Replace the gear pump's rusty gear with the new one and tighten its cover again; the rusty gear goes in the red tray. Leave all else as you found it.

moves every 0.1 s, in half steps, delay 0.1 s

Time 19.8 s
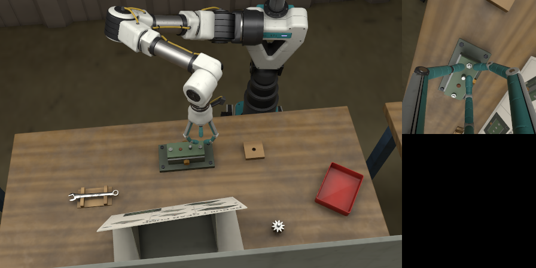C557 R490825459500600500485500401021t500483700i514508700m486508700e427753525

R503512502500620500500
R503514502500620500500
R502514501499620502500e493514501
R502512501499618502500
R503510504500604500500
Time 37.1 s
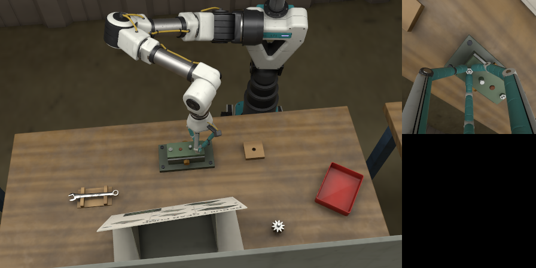C557 R490835458500600500404500473011t500490700i511506700m489507700e426757524

Rt500509496i486492494m514492494
R503498502500474500500t500511496i485491494m515491494
R503496502500428500500
R502496501500386500500m515492494
R502496501500362500500e493518501
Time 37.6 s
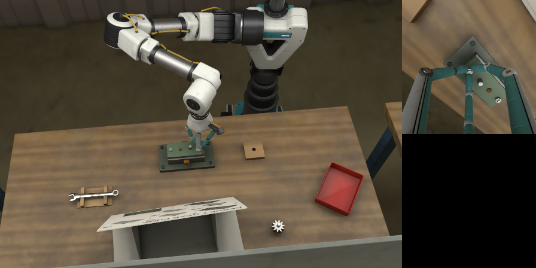C557 R490835458500600500417500444008t500491699i509505699m490506700e426758523

R502496501500354500500
R503496502500350500500
R502498501500350500500e493518501
R502498501500350500500
R503496502500350500500e497514498
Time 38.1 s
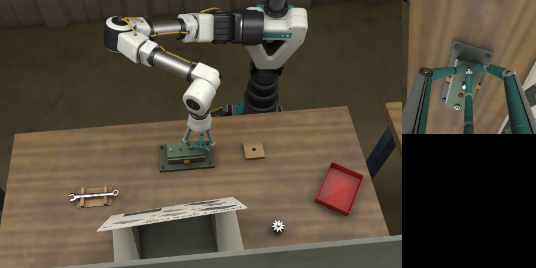C557 R490835458500600500507500400008t500490699i509505699m490505699e425761523

R503498502500350500500
R504498500500348500500i488492495m516494494e497514498
R504498500500348500500
R504496500500348500500e496514500
R504496500500350500500
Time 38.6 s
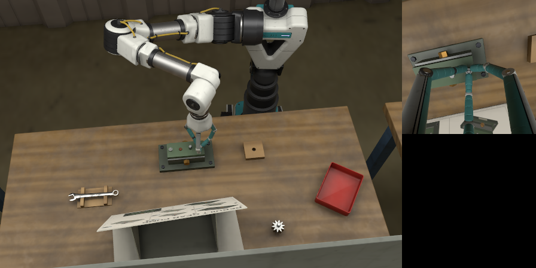C557 R489835458500600500591500459008t500490699i509504699m491505699e424764522

R503498502500350500500e494514503
R503498502500350500500
R505498503500348500500t500511496i486494495m513493495e495514502
R505498503500348500500
R505498503500348500500e497510501
